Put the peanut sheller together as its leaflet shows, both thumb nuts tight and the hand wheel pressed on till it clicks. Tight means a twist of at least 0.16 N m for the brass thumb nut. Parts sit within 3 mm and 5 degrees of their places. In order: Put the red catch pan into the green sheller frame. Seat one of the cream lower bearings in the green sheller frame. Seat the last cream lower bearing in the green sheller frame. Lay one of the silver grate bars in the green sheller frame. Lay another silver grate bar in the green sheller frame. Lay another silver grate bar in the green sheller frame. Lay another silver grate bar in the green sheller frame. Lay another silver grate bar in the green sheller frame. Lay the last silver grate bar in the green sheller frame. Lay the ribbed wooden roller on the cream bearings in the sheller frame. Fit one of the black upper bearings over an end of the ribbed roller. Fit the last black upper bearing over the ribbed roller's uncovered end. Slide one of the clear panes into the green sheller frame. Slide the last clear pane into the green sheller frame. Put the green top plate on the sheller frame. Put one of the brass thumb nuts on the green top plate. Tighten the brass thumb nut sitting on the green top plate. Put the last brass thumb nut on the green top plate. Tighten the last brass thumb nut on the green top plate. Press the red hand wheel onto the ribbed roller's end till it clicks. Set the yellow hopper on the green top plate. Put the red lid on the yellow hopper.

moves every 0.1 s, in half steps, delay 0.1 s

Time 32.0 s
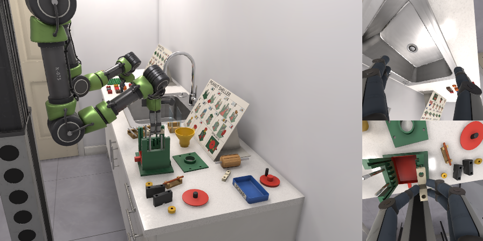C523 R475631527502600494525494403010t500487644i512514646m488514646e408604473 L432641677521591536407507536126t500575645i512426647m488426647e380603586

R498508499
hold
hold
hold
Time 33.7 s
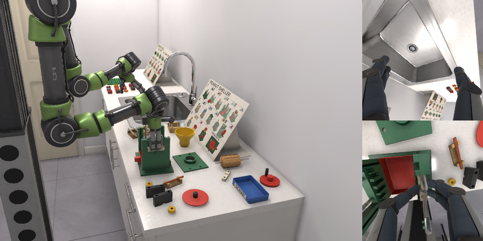C523 R475649527502600494525494403012t500486645i512515647m488515647e404604470 L432640677521591536407507536126t500575645i512426647m488426647e380603586

Rt500504498i500495498m500495498
Rt500499500i500501500m500501500
Rt500498500i500502500m500502500
Rt500497500i500503500m500503500
R498498499t500496500i500503500m500504500
R499480498t500495501i500505500m500505500
R497460497t500496501i500503500
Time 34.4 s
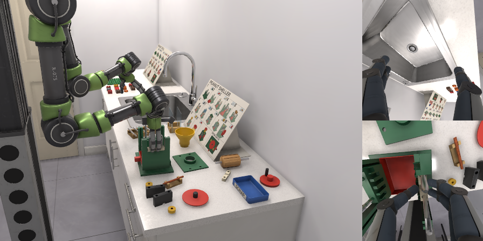C523 R475649527502600494525494403019t500482645i512518647m488518647e404604471 L432641677521591536407507536126t500575645i512426647m488426647e380603586

R499436498t500497501i500502500m500502500
R499422498499500498500t500498500
R499416498500490487500
R501420498499476475500
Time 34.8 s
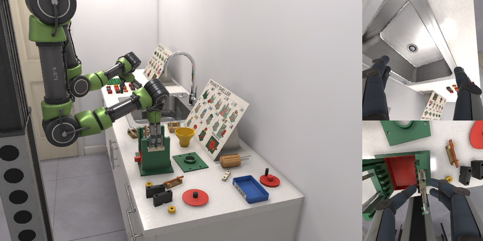C523 R475639527503600494526494404025t500479645i512521647m488521647e405604471 L432640677521591536407507536126t500575645i512426647m488426647e380603586

R506436495500456460500
R514454494497442449500
R526472491492432443500
R536484490486428442500
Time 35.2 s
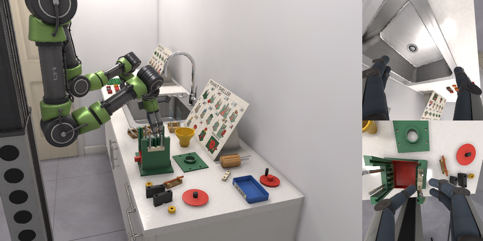C523 R477629526527596497546485413026t500478645i512521647m488521647e402604469 L432641677521591536407507536126t500575645i512426647m488426647e380603586

R547494489481424444500
R556502488476422447500
R565508486473420452500
R569512485467420457500
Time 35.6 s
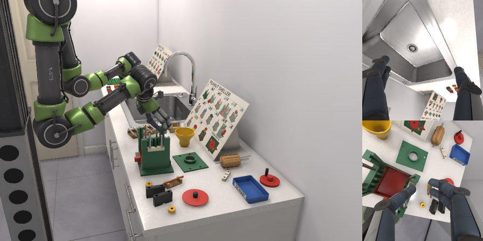C523 R486628525555583506569458441026t500478645i512521647m488521647e399603467 L432640677521591536407507536126t500575645i512426647m488426647e380603586

R576518485466420460500
R580522485464418462500
R582526483464416468500
R585530482460416473500
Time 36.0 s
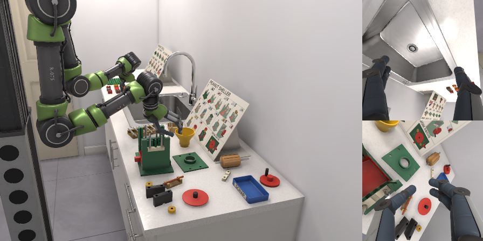C523 R499631523567571520574434486026t500478645i512521647m488521647e403604470 L432640677521591536407507536126t500575645i512426647m488426647e380603586

R587532482460414480500
R589536483459414483500
R589536483459414490500
R587538482457414495500
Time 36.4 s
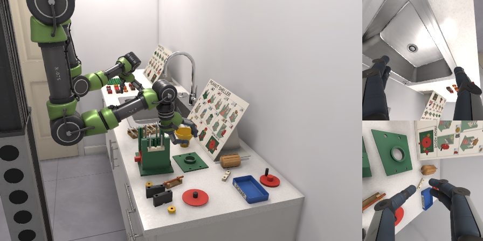C523 R512636521563569534563428529026t500478645i512521647m488521647e411604474 L432640677521591536407507536126t500575645i512426647m488426647e380603586

R584538484458412500500
R580538485458412502500
R577538488460412502500
R571538488461412505500
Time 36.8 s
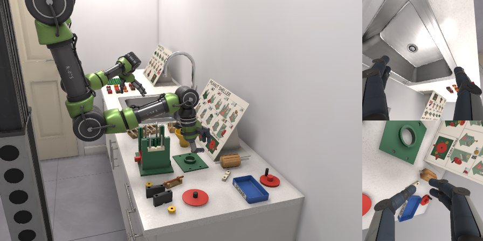C523 R528643519541579545531441575026t500478645i512521647m488521647e431601480 L432640677521591536407507536126t500575645i512426647m488426647e380603586

R566538489461412505500
R562538489460412507500
R557538492460412507500
R552538495462412507500
